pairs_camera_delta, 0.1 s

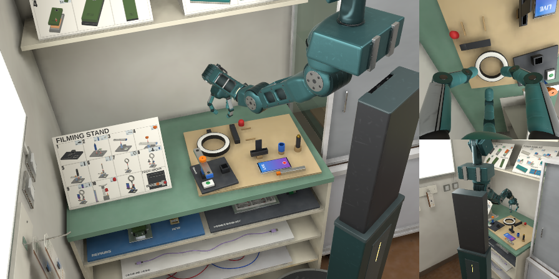R 62 -123 1982, 7 74 67, -49 62 -62, 50, tips 0 -33 152, 29 17 153, -29 17 153. Base. Camera 1375, -7 -77 -64

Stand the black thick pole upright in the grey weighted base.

position x=+26 y=-38 z=+29 rotation rx=+1.6 ry=-5.0 rz=-3.6 grip=-1 thumb thumb_x=+0 thumb_y=+0 thumb_z=+0 index index_x=+0 index_y=+0 index_z=+0 middle middle_x=+0 middle_y=+0 middle_z=+0 | base forward=+0 left=+0 turn_left=+0.0
